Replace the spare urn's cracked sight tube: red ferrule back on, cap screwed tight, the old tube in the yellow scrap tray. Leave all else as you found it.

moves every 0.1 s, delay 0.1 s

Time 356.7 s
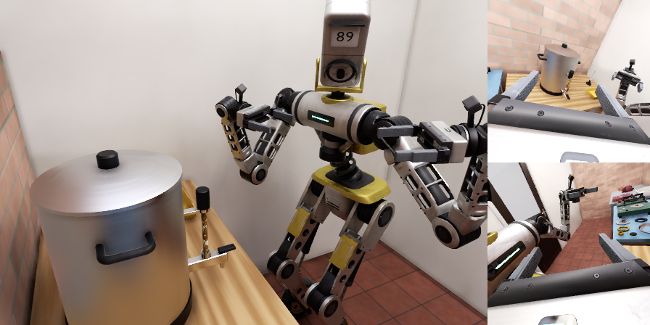C523 R528577494577507436436506423110e509640546 L573564416401507507507494600110e635629434

R500519500e500519500 L500519500e500519500
R500523500e501523501 L500523500e500523501
R500523500e501522501 L500523500e499523501
R500520500e499520499 L500520500e500520499
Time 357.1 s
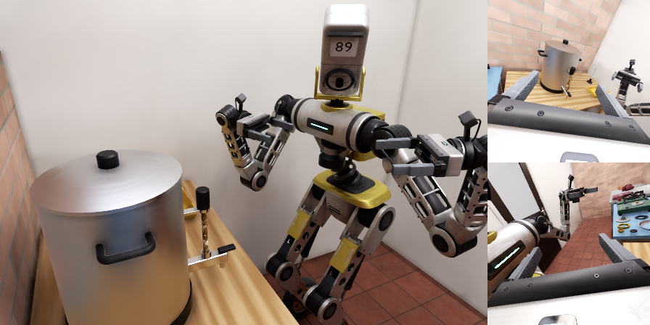C523 R528588494577507436436506423110e509649547 L573574416400507507507494600110e635638435

R500512500e498513498 L500512500e501512498
hold
hold
hold
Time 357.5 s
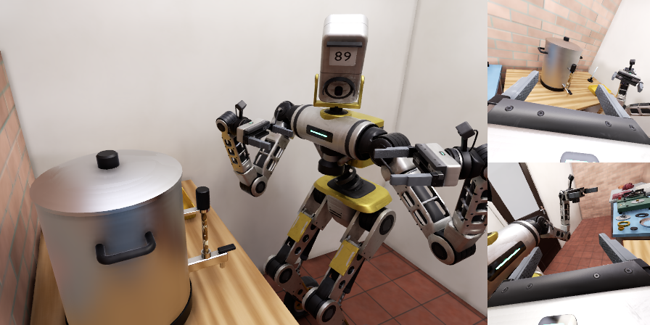C523 R528589494577507436436506423110e509652546 L573576416401507507507494600110e635641434

hold
hold
L479505504498505496495
L458509508495511492489
L448511510494513491500
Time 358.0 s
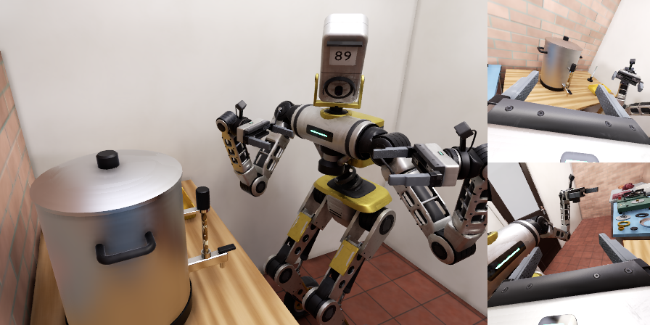C523 R528590494577507436436506423110e509652546 L564578418402513515514496599099e635638432

L449512510494512491494
L450512510493512491500
L452510509493513492495
L461509507495510493500e503458481
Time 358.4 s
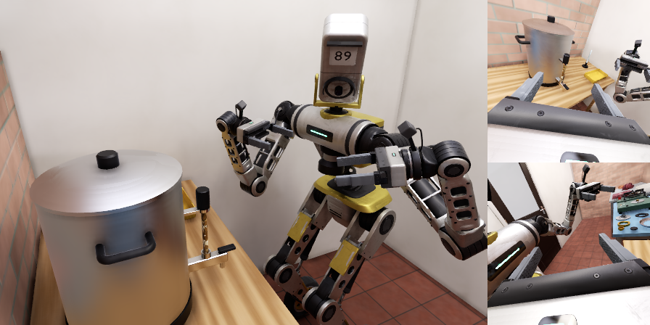C523 R528590494577507436436506423110e509652546 L545582422408526529530502595088e635624422

L471507506497507495500e504461486
R500500500 L476505505497506496500e499466488
L476505503497506496494e489476488
L475506503497506496500e472492487
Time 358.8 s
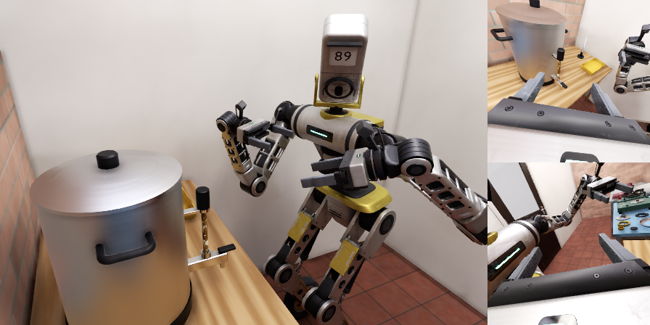C523 R528589494577507436436506423110e509652546 L531586425415536539543504590082e634609417

L473506504497506496500e458508488
L472506505497507495500e451513490
L468507506496508494495
L460509507495510493500
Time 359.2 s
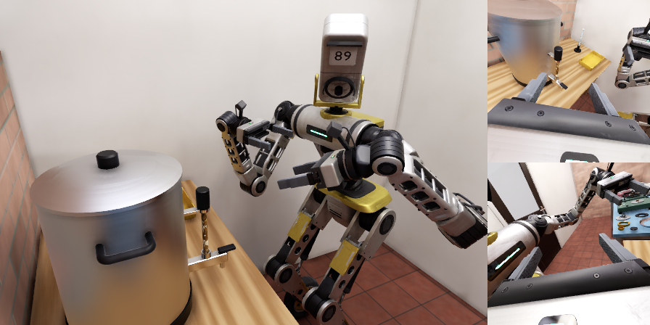C523 R528590494577507436436506423110e509652546 L519589427423544545553505585077e614613412

L453511508494512492494
L451511508493513491500
L452511508493512491495
L452511508494512491500
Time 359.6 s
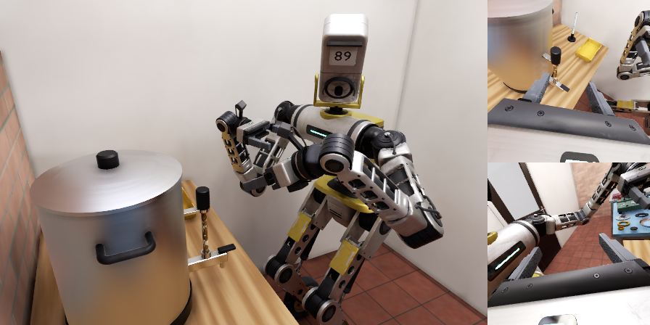C523 R528590494577507436436506423110e509652546 L501593430437556553566504575066e587607413

L454510508494511492496
L459509507495510493500
L467507505496508494500
L477506502497506496500
